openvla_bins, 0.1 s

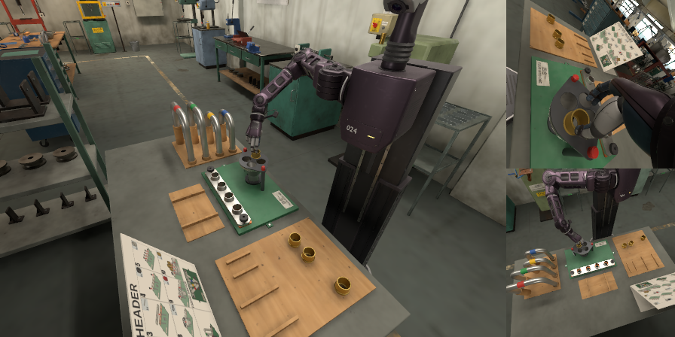R 15 -95 1071, -1 82 58, -25 55 -79, 47, tips 13 9 104, 20 69 105, 5 69 105, -8 34 49, -18 33 45. Base. Camera 741, 1 -80 -60

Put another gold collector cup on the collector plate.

133 134 115 129 115 121 172 128 128 128 128 128 128 128 128 128 128 128 128 128 127 128 128 128 128
